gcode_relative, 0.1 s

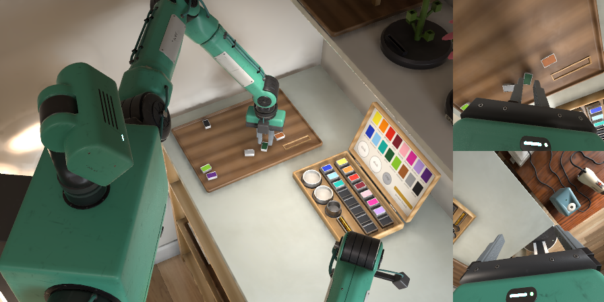R 541 51 237, 0 0 -100, 0 -100 0, 110. L 312 664 44, 0 -1 -100, 99 -11 1, 22. Camera 400 -592 1509, -11 63 -77, 99 12 -4

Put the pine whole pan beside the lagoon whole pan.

T2 G91 G1 X-1.1 Y0.0 Z-5.6 A0.0 B0.0 C-0.2 S28.9
